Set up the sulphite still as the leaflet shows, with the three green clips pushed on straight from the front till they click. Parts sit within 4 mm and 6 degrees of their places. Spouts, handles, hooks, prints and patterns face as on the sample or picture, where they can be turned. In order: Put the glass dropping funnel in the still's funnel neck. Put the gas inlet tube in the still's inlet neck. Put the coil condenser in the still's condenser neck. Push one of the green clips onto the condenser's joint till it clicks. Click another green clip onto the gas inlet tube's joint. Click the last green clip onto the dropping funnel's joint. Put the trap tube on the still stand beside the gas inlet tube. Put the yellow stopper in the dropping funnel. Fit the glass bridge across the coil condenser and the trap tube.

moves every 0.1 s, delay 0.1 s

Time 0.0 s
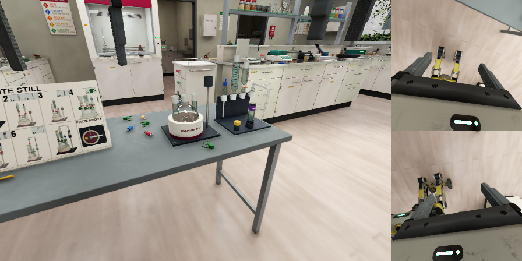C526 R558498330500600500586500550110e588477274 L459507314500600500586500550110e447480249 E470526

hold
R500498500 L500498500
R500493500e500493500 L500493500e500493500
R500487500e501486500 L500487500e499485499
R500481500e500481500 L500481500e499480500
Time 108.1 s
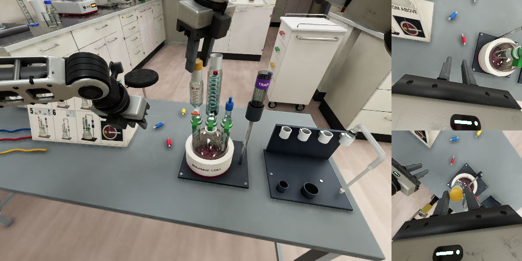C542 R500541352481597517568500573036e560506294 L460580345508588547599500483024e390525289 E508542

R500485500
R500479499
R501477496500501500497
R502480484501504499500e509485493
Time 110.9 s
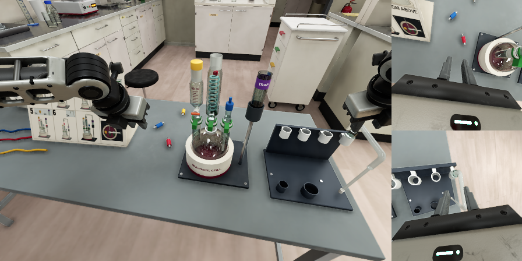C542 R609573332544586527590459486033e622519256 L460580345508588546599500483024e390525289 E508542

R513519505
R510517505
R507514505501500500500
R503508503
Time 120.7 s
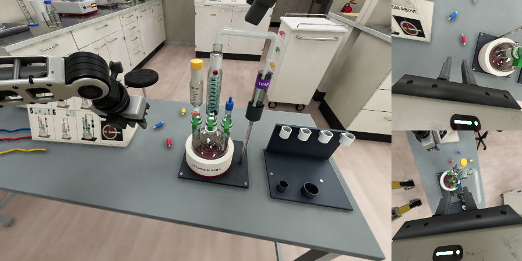C542 R520509321471585544517459590029e597491271 L460580345508588546599500483024e390525289 E508542

R498498492
hold
hold
hold
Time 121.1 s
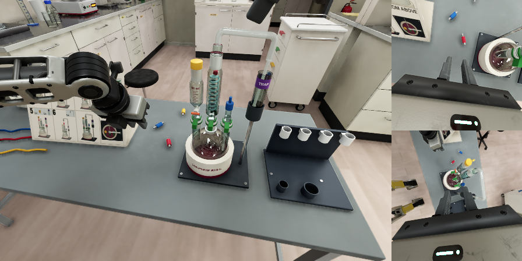C542 R519508318471585544517459590029e597490270 L460580345508588546599500483024e390525289 E508542

hold
hold
hold
hold
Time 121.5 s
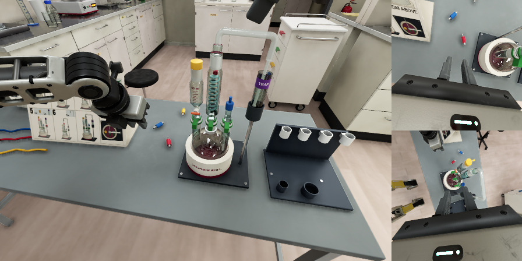C542 R519508318471585544517459590029e597490270 L460580345508588546599500483024e390525289 E508542

hold
hold
hold
hold
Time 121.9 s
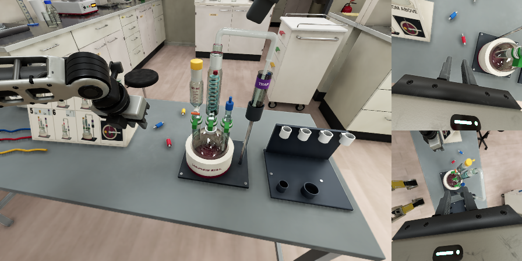C542 R519508318471585544517459590029e597490270 L460580345508588546599500483024e390525289 E508542

done
